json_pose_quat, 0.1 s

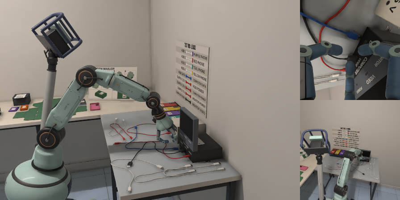R 593 -136 60, 38 -6 -92, 91 -18 38, 32, tips 0 -23 133, 21 12 133, -21 12 133. Base. Camera 171 -1407 710, 22 93 -30, 97 -24 -2
{"arm": {"position": [0.593, -0.136, 0.060], "rotation": [0.147, 0.756, 0.625, 0.126], "gripper": 0.032, "thumb": [0.000, -0.023, 0.133], "index": [0.021, 0.012, 0.133], "middle": [-0.021, 0.012, 0.133]}, "base": [0.000, 0.000, 0.000]}

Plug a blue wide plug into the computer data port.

{"arm": {"rotation": [0.150, 0.766, 0.613, 0.122], "gripper": 0.033, "thumb": [0.000, -0.025, 0.134], "index": [0.021, 0.013, 0.133]}}
